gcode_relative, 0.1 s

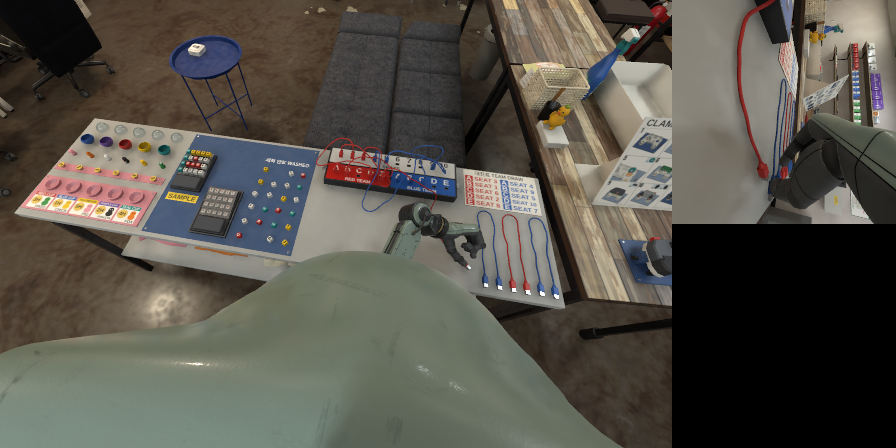R 483 -323 43, -50 -58 -64, 73 -68 5, 11, tips 20 35 149, 21 78 150, 8 52 89, -13 48 80. Base. Camera 92 14 847, 45 11 -88, 23 -97 0

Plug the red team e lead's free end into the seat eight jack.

G91 G1 X0.6 Y0.9 Z-7.6 A-0.9 B0.7 C0.2 S10.2
